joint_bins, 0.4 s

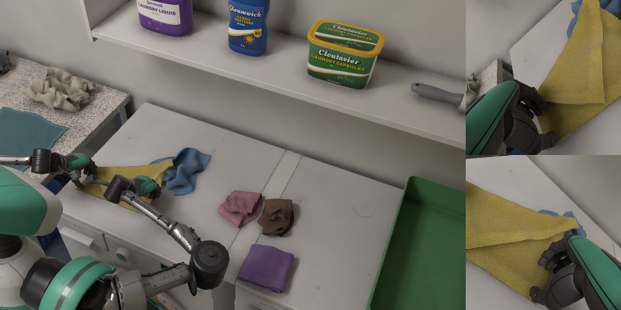R joints 90 43 -78 126 45 -89 75, 494 -58 875, 4 0 -100, 100 8 4, 34, tips 15 22 124, 21 72 125, 4 72 125, -13 72 122, -27 74 110. L joints 94 64 -80 134 51 -78 70, 483 151 877, 4 -1 -100, -100 5 -4, 34, tips 15 -22 124, 21 -71 125, 4 -71 125, -13 -72 122, -27 -74 109. Torso joints 161. Base. Camera -224 -719 2066, 62 30 -72, 44 -90 0

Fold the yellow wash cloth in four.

122 128 124 125 121 133 128 91 128 128 128 128 128 128 128 128 128 128 128 128 128 128 128 121 126 124 125 119 132 131 91 128 128 128 128 128 128 128 128 128 128 128 128 128 128 128 128 128 128 128
